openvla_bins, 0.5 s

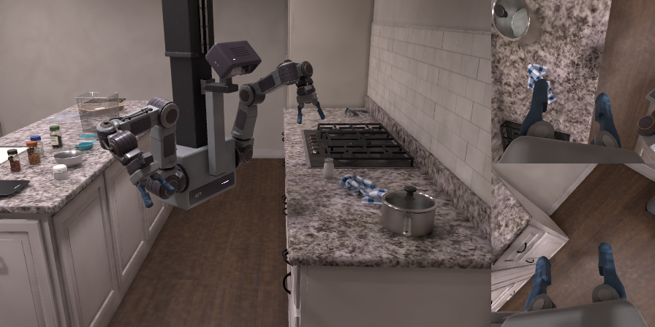R -238 92 1233, 57 82 -2, -56 37 -74, 72. L 242 -166 1642, 18 98 2, -94 16 30, 72. Base. Camera 701, -2 -95 -32

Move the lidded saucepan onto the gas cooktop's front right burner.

128 128 128 128 128 128 255 128 128 128 128 128 128 255 142 87 67
